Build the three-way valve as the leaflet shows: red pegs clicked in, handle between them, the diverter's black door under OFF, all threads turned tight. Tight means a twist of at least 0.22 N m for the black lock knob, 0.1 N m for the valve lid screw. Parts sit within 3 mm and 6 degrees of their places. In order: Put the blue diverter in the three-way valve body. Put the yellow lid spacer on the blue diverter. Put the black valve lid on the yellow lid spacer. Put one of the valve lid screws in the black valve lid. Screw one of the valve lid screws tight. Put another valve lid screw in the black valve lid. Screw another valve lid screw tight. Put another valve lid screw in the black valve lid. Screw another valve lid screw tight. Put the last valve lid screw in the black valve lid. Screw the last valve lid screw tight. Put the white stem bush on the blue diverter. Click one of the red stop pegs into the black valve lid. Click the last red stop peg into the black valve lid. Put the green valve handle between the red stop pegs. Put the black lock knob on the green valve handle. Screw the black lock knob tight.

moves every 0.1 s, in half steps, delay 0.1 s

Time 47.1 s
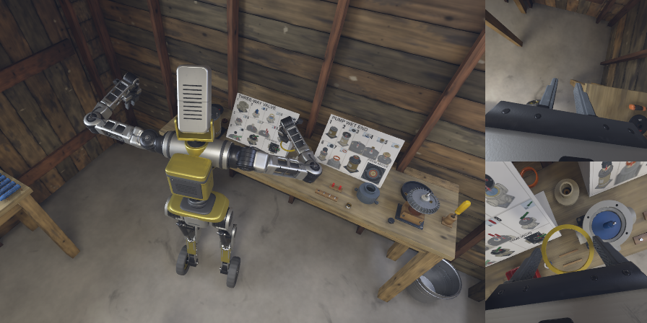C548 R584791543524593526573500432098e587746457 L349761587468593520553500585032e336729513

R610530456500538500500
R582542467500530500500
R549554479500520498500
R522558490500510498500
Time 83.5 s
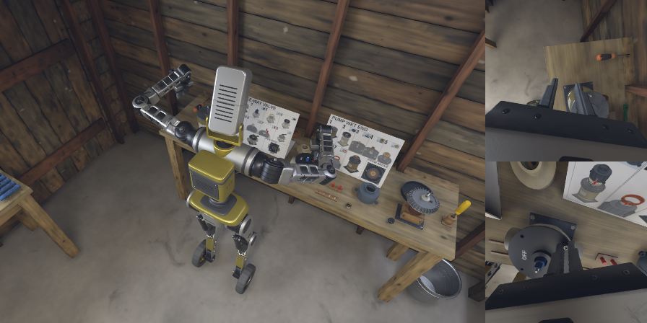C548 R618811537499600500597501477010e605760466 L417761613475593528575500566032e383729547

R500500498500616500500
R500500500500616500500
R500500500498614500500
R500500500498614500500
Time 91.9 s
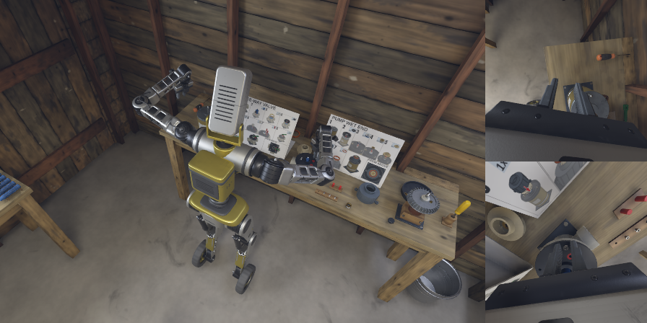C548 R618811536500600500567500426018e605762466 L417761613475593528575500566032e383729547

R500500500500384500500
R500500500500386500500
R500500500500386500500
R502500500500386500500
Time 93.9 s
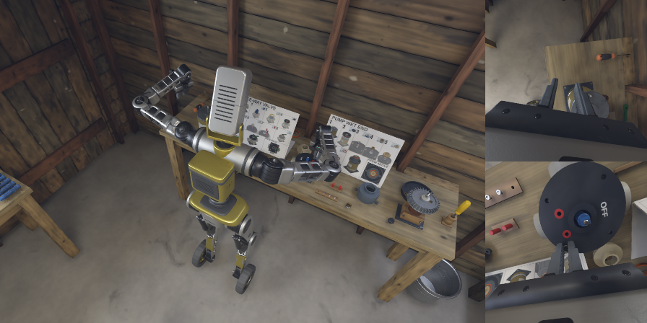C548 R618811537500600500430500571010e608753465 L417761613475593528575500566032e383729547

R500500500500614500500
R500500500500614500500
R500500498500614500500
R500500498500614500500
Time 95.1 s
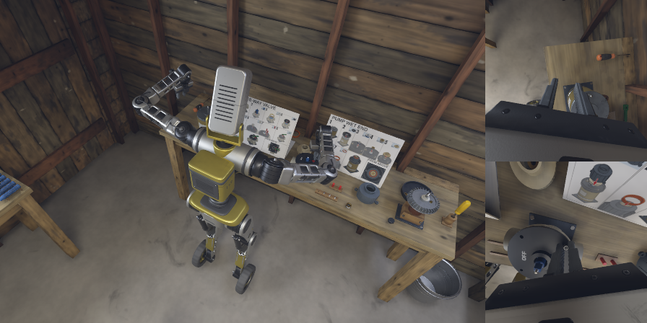C548 R618811537499600500594501466010e605760466 L417761613475593528575500566032e383729546

R500500498498616500500
R500500498498614500500
R500500498498614500500
R500500500498614500500
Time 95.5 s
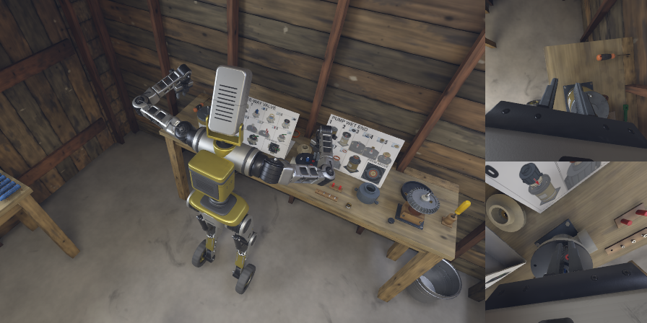C548 R618811537499600500546500411010e604763466 L417761613475593528575500566032e383729547

R500500500500614500500
R500500500500614500500
R500500500500614500500
R500500500498616500500
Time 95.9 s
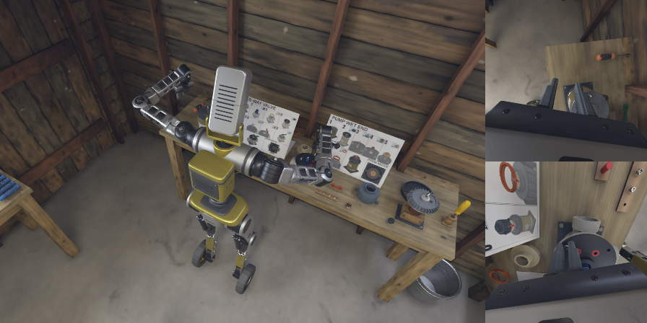C548 R618811537499600501463500407010e602766466 L417761613475593528575500566032e383729547

R500500500498616500500e484522507
R500500500500614500500
R500500500500606500500
R500500500500566500500
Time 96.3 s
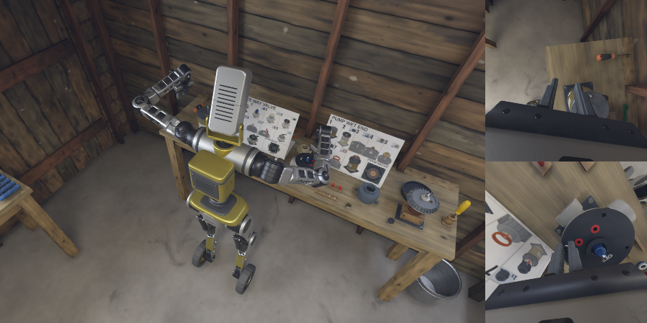C548 R618811536500600500406500466010e600770468 L417761613475593528575500566032e383729547

R500500500500524500500
hold
hold
R500500500500500500510
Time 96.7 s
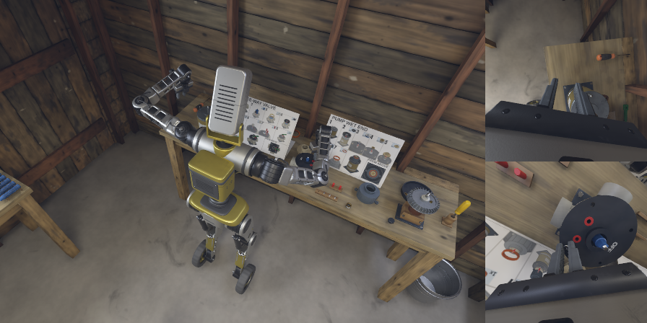C548 R618811536500600500403500477010e599770468 L417761613475593528575500566032e383729547

R500500500500500500508
hold
hold
R500500500500492500500
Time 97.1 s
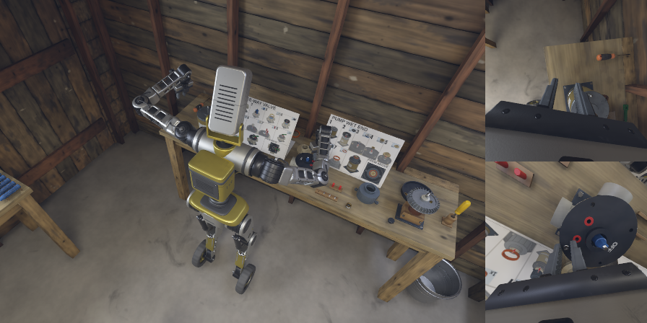C548 R618811536500600500403500477018e599770468 L417761613475593528575500566032e383729547

R500500500500454500500
R500500500500414500500
R500500500500394500500
R500500500500390500500
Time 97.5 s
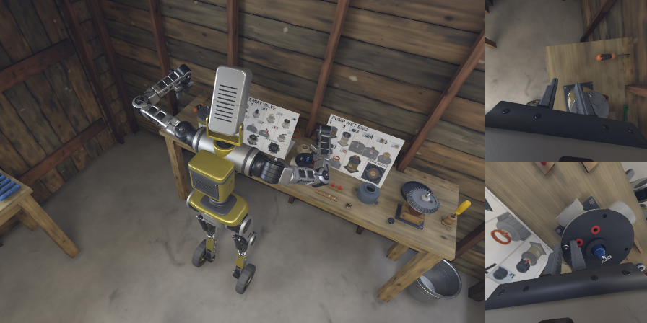C548 R618811536500600500429500430018e601767467 L417761613475593528575500566032e383729546

R500502500500390502500
R500500500500392502500
R500500500502392500500
R500500500502390500500
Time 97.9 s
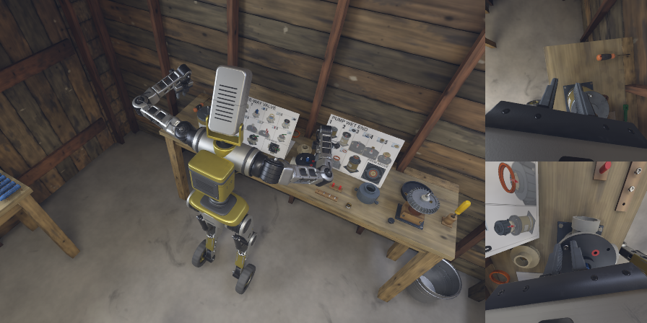C548 R618811537499600500502500400018e603764466 L417761613475593528575500566032e383729546

R500500500500390500500
R500500500500390500500
R500500500500390500500
R500500500502390500500
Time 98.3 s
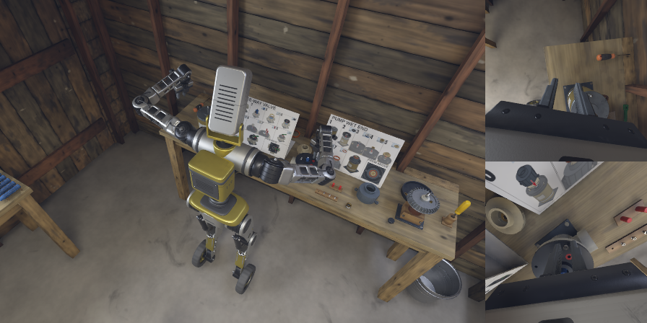C548 R618811536500600499582500442018e605761466 L417761613475593528575500566032e383729547

R500500500502392500500
R500500500500392500500e502496500
R500500500500390500500
R500500500500390500500
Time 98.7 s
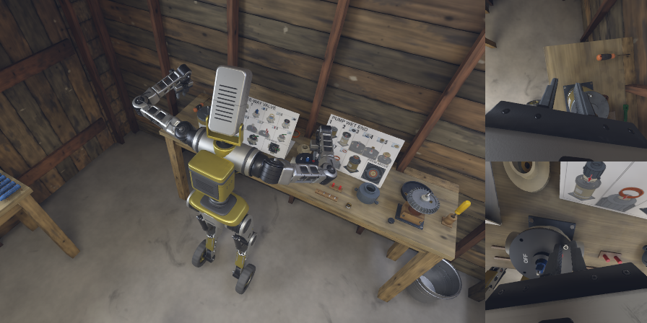C548 R618811536500600499599500510018e606759466 L417761613475593528575500566032e383729546

R500500500500390500500
R500500500500390502500
R502500500500390500500
R500500500502392500500
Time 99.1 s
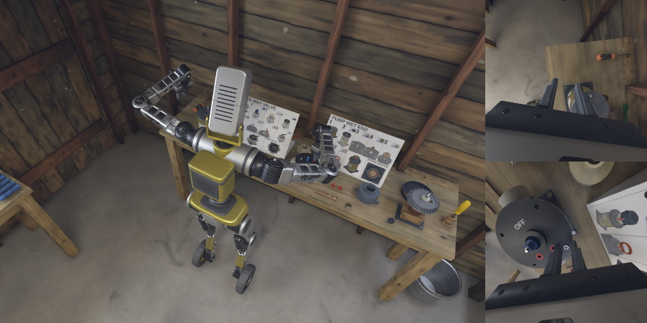C548 R618811536500600499560500580018e607757465 L417761613475593528575500566032e383729547

R500500500500392500500
R500500500500390500500
R500500500500390500500
R500500500500390500500
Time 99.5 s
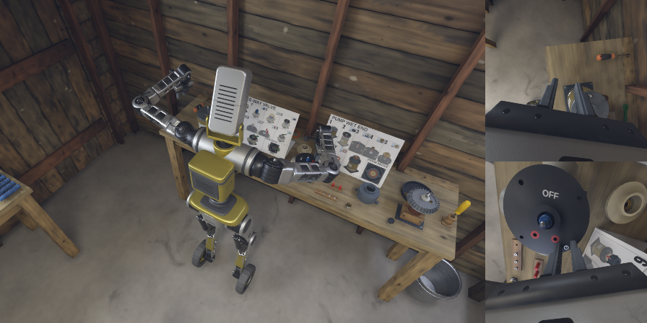C548 R618811536501600500482500598018e608754465 L417761613475593528575500566032e383729547

R500500500500390500500
R500500500500398500482
R500500500500438500500
R502500500500478500500
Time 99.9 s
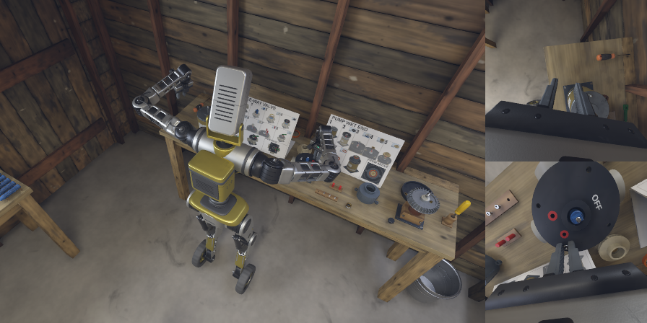C548 R618811536500600500424500565010e608753465 L417761613475593528575500566032e383729547

hold
R502500500500508500500
R502500500500546500500
R502500500500588500500
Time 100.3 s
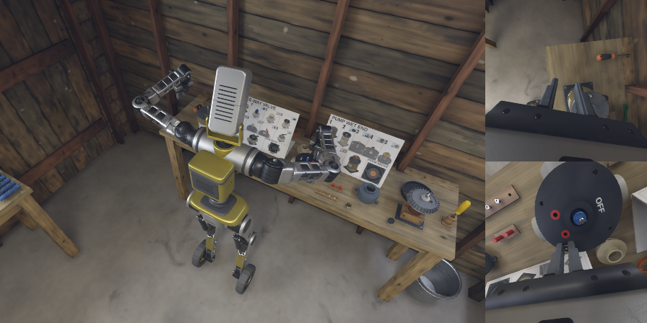C548 R618811536500600500432500574010e608753465 L417761613475593528575500566032e383729547

R502500500500608500500
R502500500498610500500
R502500500498610500500
R502500498500610500500
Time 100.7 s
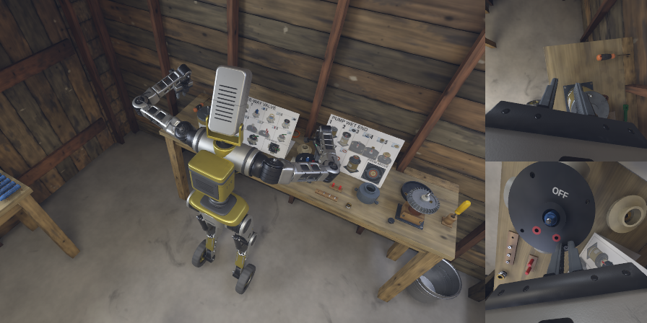C548 R618811537500600500517501599010e607755465 L417761613475593528575500566032e383729547

R502500498500612498500e494518499
R502502498498612498500
R500502498498610500500
R500502498500610500500
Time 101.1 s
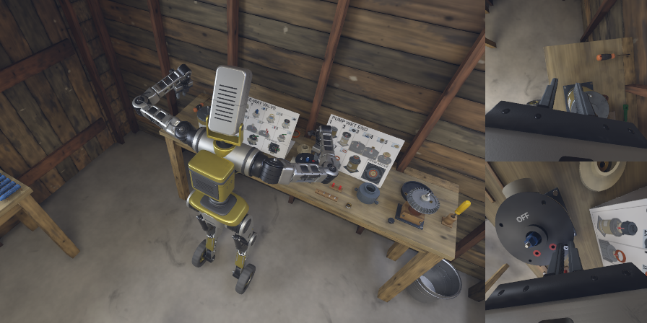C548 R618811537500600500578500563010e606758466 L417761613475593528575500566032e383729547

R500502498500610500500
R500502498498610500500
R500502498498610500500
R500502498498610500500
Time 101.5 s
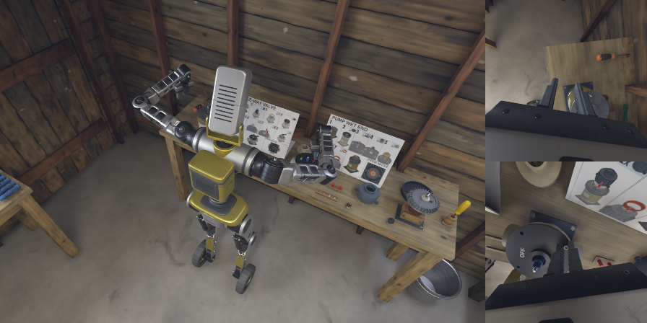C548 R618811537500600500599500485010e605760466 L417761613475593528575500566032e383729547

R500502498498610500500
R500502498500610500500
R500502498500608502500
R500502498498608502500
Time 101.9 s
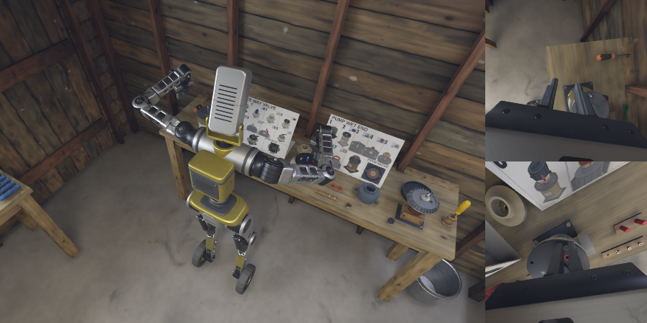C548 R618811537499600500557501418010e604762466 L417761613475593528575500566032e383729547

R498502498498610500500
R498502498498610500500
R498502500500610500500
R498502500500610500500e487522504
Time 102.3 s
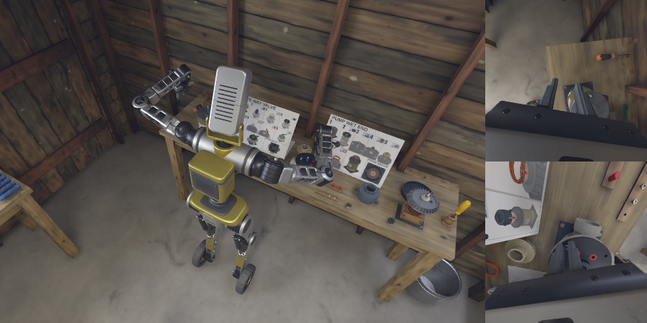C548 R618811537500600501468501405010e603765466 L417761613475593528575500566032e383729547

R498502500500610502500
R500502500500610502500
R500502500498610500500
R500502500498602500500
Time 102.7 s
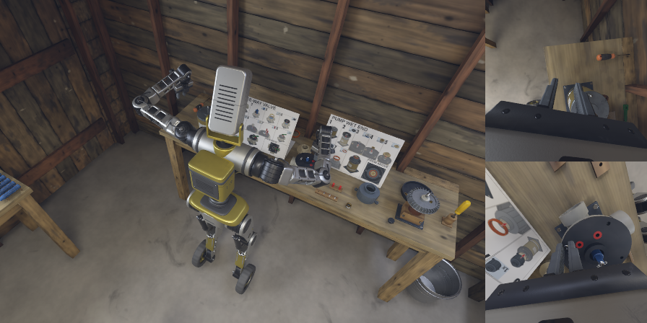C548 R618811536500600500413500450010e600769467 L417761613475593528575500566032e383729547

R500502500500564500500
R500502500500524500500
hold
hold
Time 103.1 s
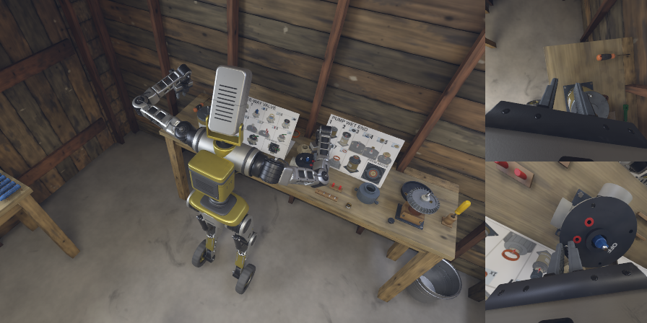C548 R618811536500600500403500477010e600770468 L417761613475593528575500566032e383729546

R500502502500500500510
R500502502500498500508
R500498502
R500484498502496500500
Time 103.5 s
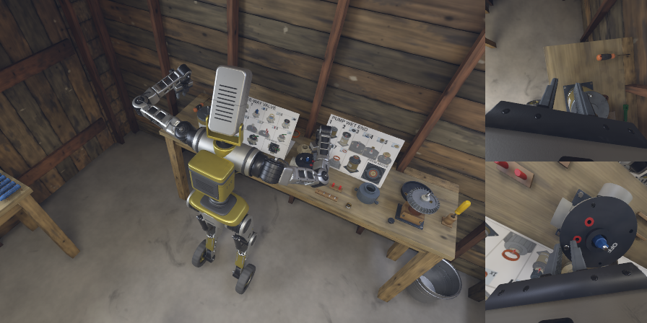C548 R618811536500600500403500476018e600770468 L417761613475593528575500566032e383729547

R502466488502492500505
R508468457500478500500
R516484424500464500500
R521504400500454500500
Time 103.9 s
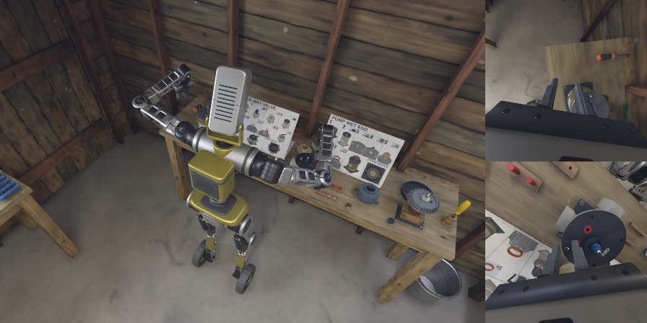C548 R620806527500600501408500461023e603768459 L417761613475593528575500566032e383729547

R520518392500450502500
R520530392498450502500
R520538396498450500500
R518550406500450500500
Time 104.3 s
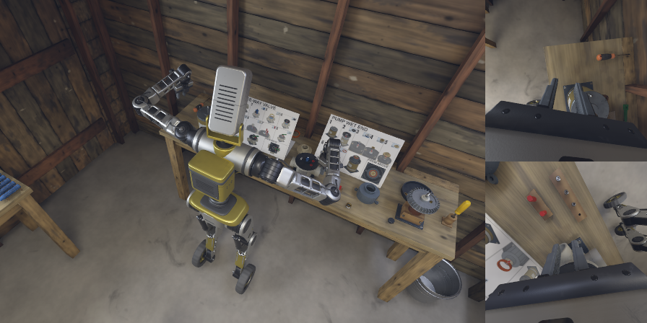C548 R624812504500600500429500430023e606763435 L417761613475593528575500566032e383729546

R515558419500454500500
R510560447500466500500
R504556476500480500500
R501544492500490500500
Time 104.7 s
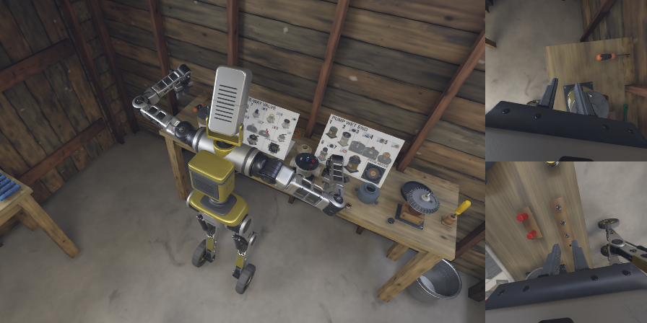C548 R626824492500600500449500414023e605759424 L417761613475593528575500566032e383729546

R500530500
R500514500
hold
hold
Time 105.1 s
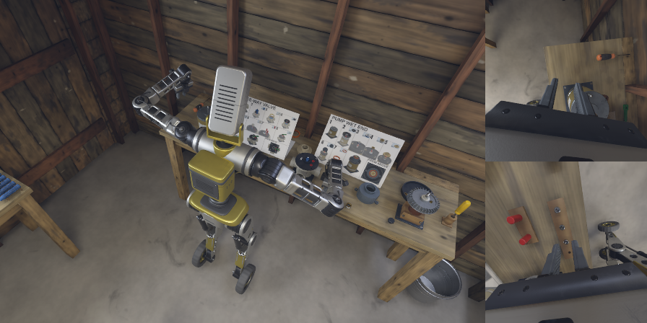C548 R626828492500600500451500413023e604761424 L417761613475593528575500566032e383729546

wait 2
R500512498
R500524498
R500524498
R500518500498500500500
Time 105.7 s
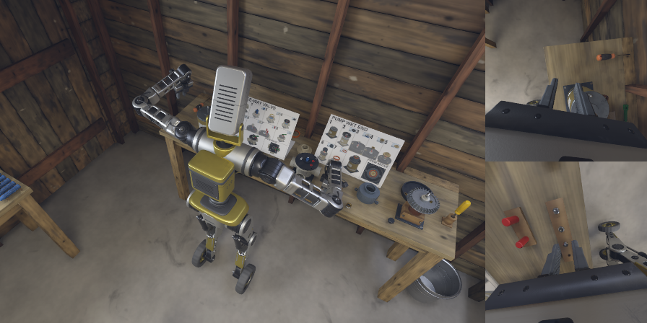C548 R626832491500600500451500413023e604762424 L417761613475593528575500566032e383729546

R500510500
hold
hold
R500500500500500500478
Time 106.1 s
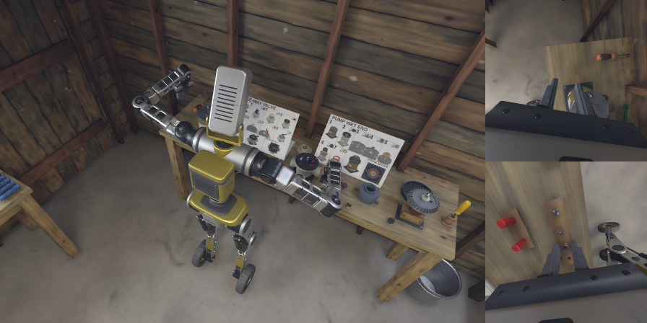C548 R626833491500600499451499413023e603763425 L417761613475593528575500566032e383729547

hold
hold
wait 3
R500478500500496500500
R500458500500488500500
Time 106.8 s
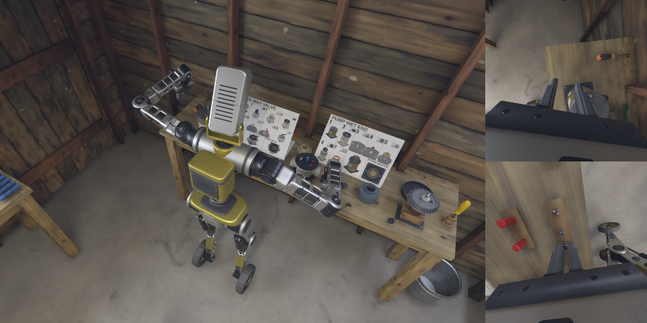C548 R626833492500600499451500413010e604763425 L417761613475593528575500566032e383729546

R498450502500458500500
R493456507500424500500
R490458512500406500500
R483458517500398502500
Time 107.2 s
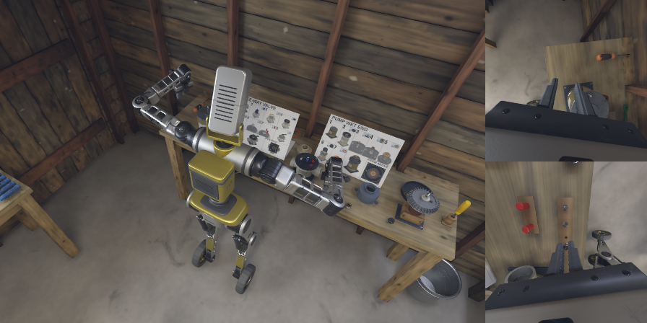C548 R625823492501600500489500401010e606757424 L417761613475593528575500566032e383729547

R477460522500394500500
R475464526500394500500
R474466528500394500500
R472470529500394502500
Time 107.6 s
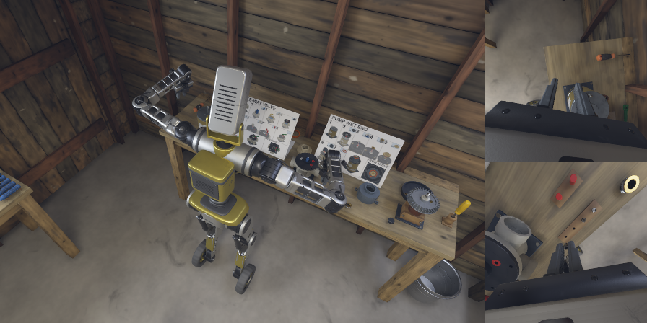C548 R620814497501600500563499422010e607756427 L417761613475593528575500566032e383729547

R470472531500396502500
R467476533502396500500
R467476533502394500500
R467478533500394500500
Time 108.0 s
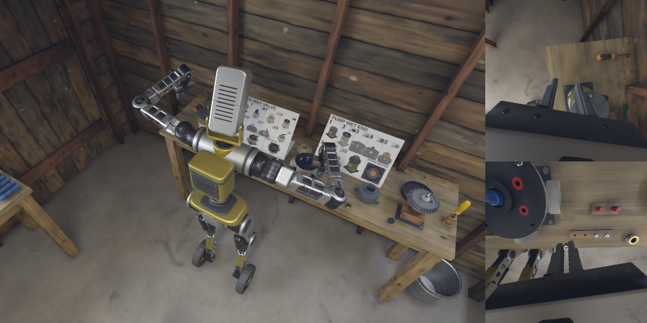C548 R614808504500600501600500491010e608757433 L417761613475593528575500566032e383729547

R467480533500394500500
R467482534500394500500
R467484534500394500500
R467484534500394500500
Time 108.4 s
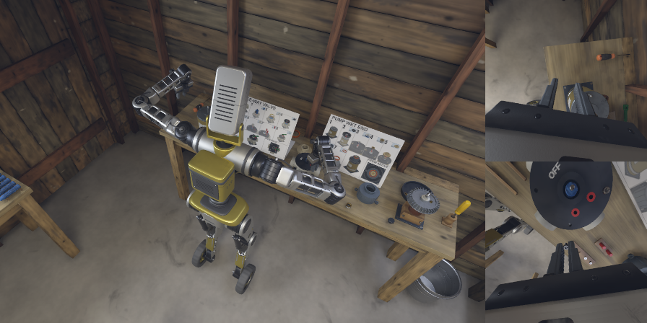C548 R607804512500600500576500565010e609758441 L417761613475593528575500566032e383729547

R465486534500394500500
R465488536500394500500
R465490536500394500500
R465494536500396500500
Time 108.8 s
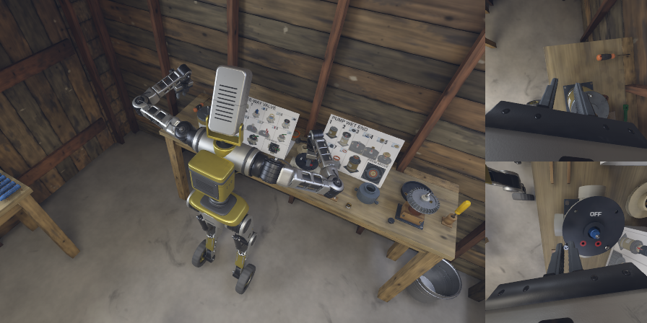C548 R599801519500600500506500600010e609759450 L417761613475593528575500566032e383729547

R465498536500396500500
R467504533500400500500e493508537
R475514524502416500500
R485524515502438500500
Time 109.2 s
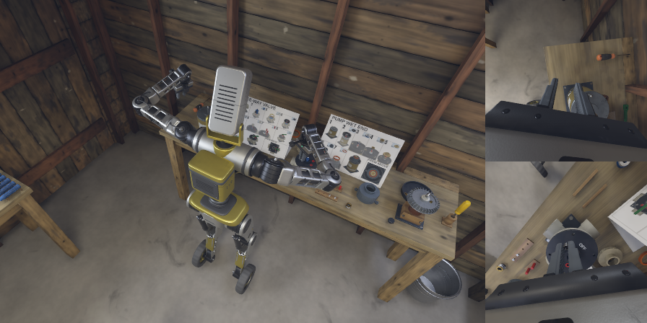C548 R592801527500600500436500577010e607760458 L417761613475593528575500566032e383729547

R492528509500468500500
R497528504500490500500
R500518500
hold
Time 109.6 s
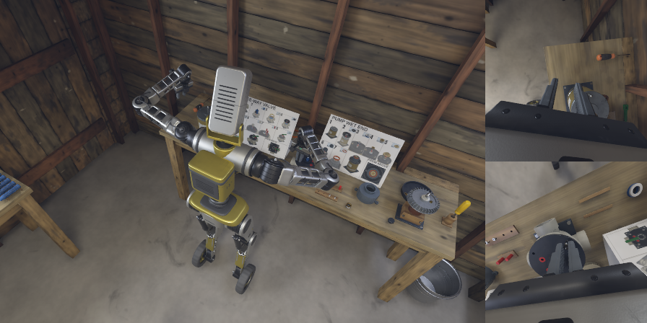C548 R590807528500600500421500561010e607761458 L417761613475593528575500566032e383729547

R500500498500500500500
hold
hold
R500504502
R498508502
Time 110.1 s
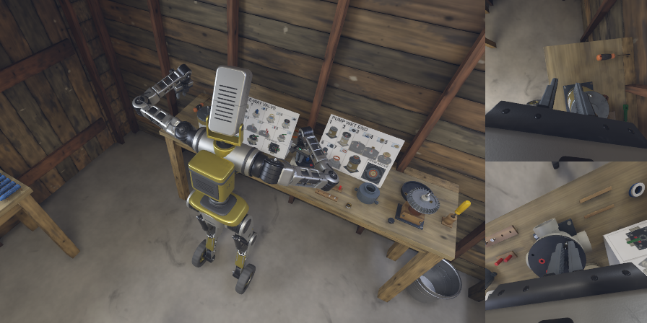C548 R590808528500600501421500561010e607761458 L417761613475593528575500566032e383729547

R498510502
R500510500
R500510500
R500510500
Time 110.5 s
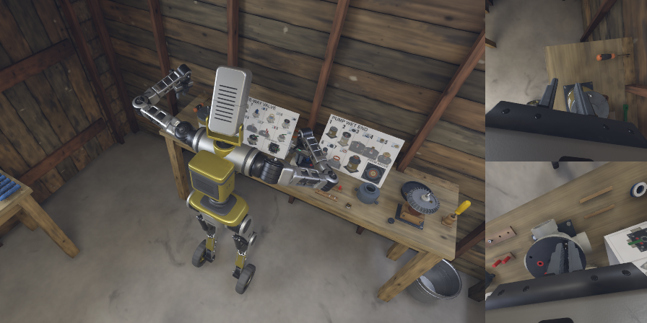C548 R590810528500600500421499561010e606762458 L417761613475593528575500566032e383729547

hold
hold
R500502500500546500500
R500502500500592500500
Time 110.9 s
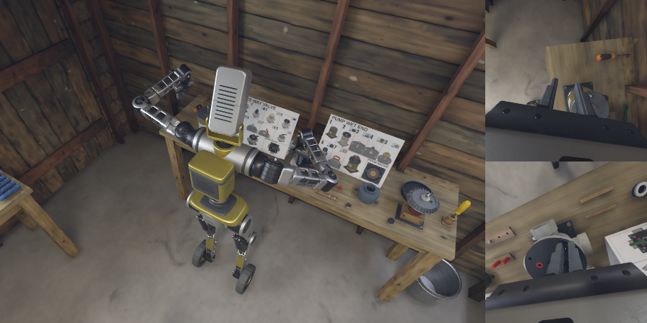C548 R590810528500600500430500571010e606763458 L417761613475593528575500566032e383729547

R500502500500610500500
R500502500500610500500
R500502500500610500500e487522502
R502502500500610500500
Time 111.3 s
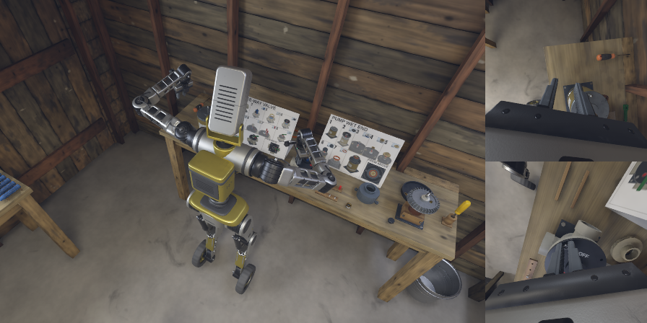C548 R590810528500600500505500600010e604766458 L417761613475593528575500566032e383729547

R502502500500610500500
R502502500500610500500
R502502500500612500500e497504504
R500502500498612500500e504494503
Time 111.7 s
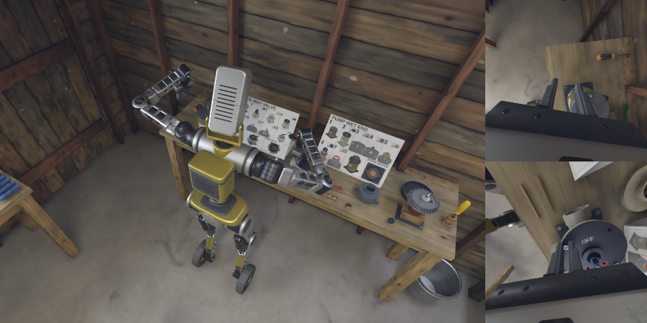C548 R590810528500600500577500564010e603769459 L417761613475593528575500566032e383729547

R500502500498610500500e502496502
R500502500500610498500
R500502500500610498500e502498500
R500502500500610500500
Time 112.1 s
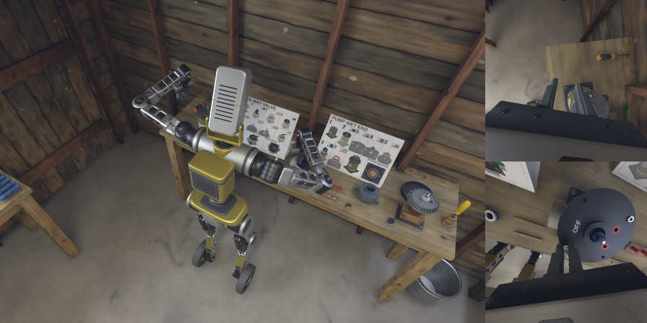C548 R590811528501600499599499486010e603769459 L417761613475593528575500566032e383729547

R500502500500610500500e502496500
R500502500500612500500
R500502500500612500500e500498500
R500502500500610500500e502496500
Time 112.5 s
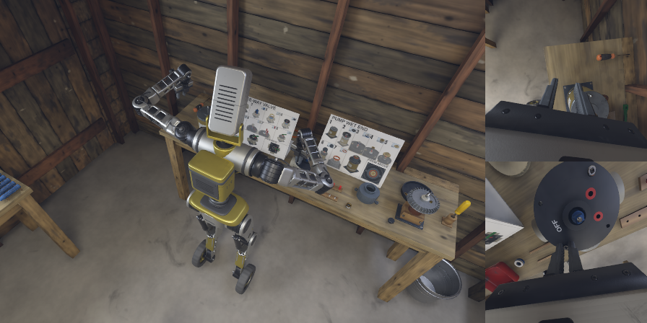C548 R590811528500600499556499417010e603769459 L417761613475593528575500566032e383729547

R500502500500610500500
R500502500500610500500e500502500
R500502500500610500500
R500502500500610500500
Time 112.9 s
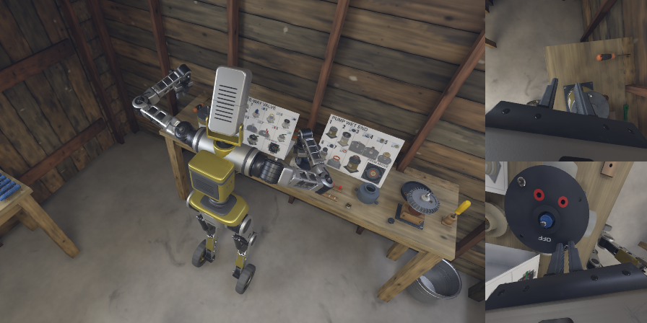C548 R590811528499600500477499403010e603769459 L417761613475593528575500566032e383729547

R500502500500610500500
R500502500500604500500
R500502500500566500500
hold
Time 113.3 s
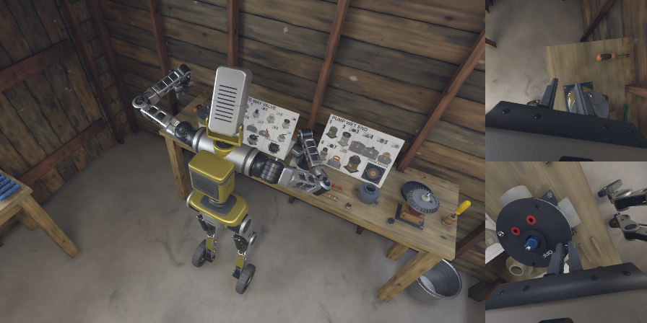C548 R590811528499600500420500440010e600773459 L417761613475593528575500566032e383729547

hold
hold
R500500500498452500510
R500500500498404500507
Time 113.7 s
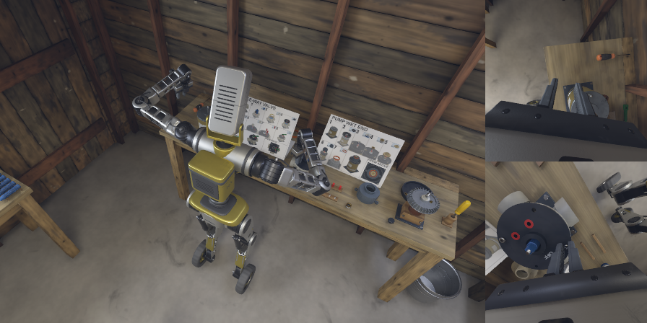C548 R590811528499600499428499431020e601772459 L417761613475593528575500566032e383729547

R500498500500386500500
R500498500502386500500
R500500500500386502500
R502500500500384500500
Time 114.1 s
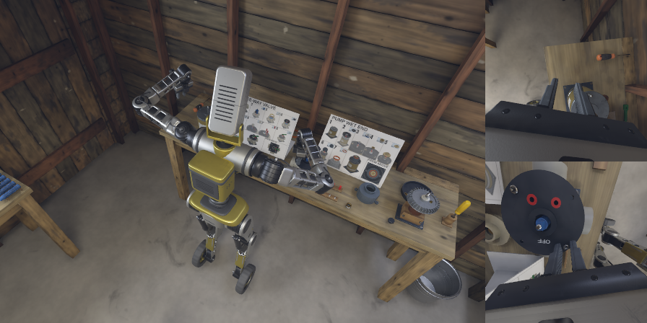C548 R590811528500600499505499400017e604767459 L417761613475593528575500566032e383729547

R502500500500384500500
R500500500500386500500
R500500500500386502500
R500500500500386502500
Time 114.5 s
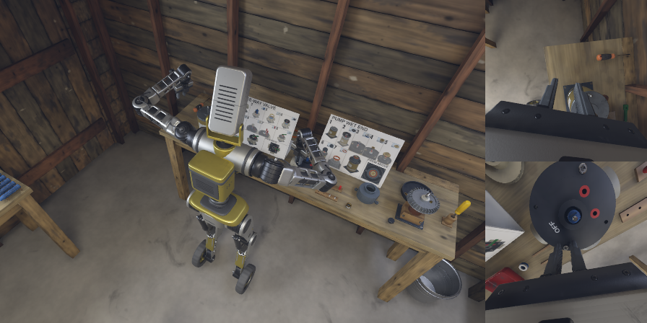C548 R590811528500600499580499439017e606763459 L417761613475593528575500566032e383729547

R500500500500386500500
R500498502502386500500
R500500500500386500500
R500500500500386500500
